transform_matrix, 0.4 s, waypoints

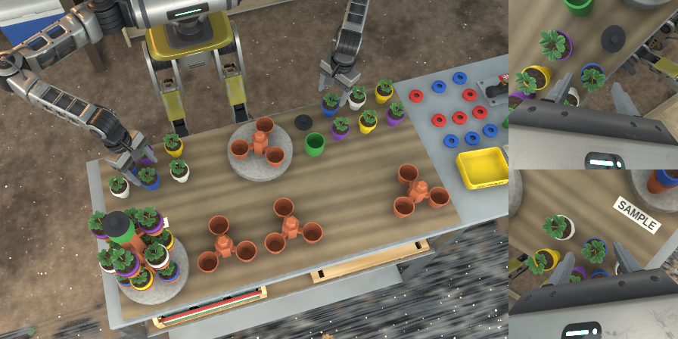R 449 -233 112, 24 24 -94, 70 -71 0, 72. L 361 360 110, 7 -12 -99, -87 -50 0, 72. Base. Camera 1114 -66 1325, -43 10 -90, 27 96 -3
right matrix: 0.667 0.704 0.242 0.449 0.662 -0.710 0.242 -0.233 0.342 -0.001 -0.940 0.112; gripper: 0.072
left matrix: 0.491 -0.868 0.071 0.361 -0.859 -0.497 -0.123 0.360 0.142 -0.001 -0.990 0.110; gripper: 0.072
base: 0.000 0.000 0.000

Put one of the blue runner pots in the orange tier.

right matrix: 0.666 0.705 0.243 0.449 0.662 -0.709 0.242 -0.233 0.343 -0.001 -0.939 0.063
left matrix: 0.492 -0.868 0.072 0.361 -0.859 -0.497 -0.122 0.359 0.141 -0.002 -0.990 0.110
